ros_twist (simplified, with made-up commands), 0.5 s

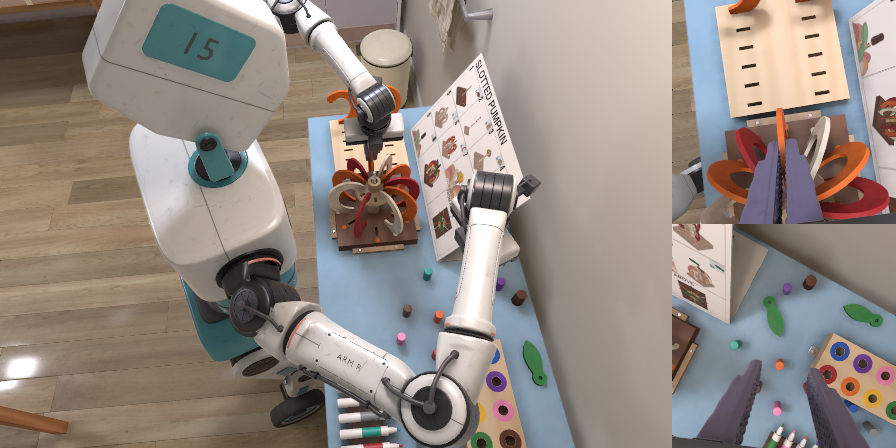R 443 -280 304, 14 0 -99, 0 -100 0, 47. L 422 121 179, 9 24 -97, 94 -34 0, 5. Base. Camera 83 -537 1138, 16 47 -87, 91 -41 -6

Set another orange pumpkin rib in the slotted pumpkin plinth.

right_twist: {linear: {x: 0.000, y: 0.000, z: 0.000}, angular: {x: 0.00, y: 0.00, z: 0.00}}
right_gripper: {position: 0.047}
left_twist: {linear: {x: -0.001, y: -0.004, z: -0.030}, angular: {x: 0.00, y: 0.00, z: 0.00}}
left_gripper: {position: 0.000}
cmd_vel: {linear: {x: 0.000, y: 0.000}, angular: {z: 0.000}}
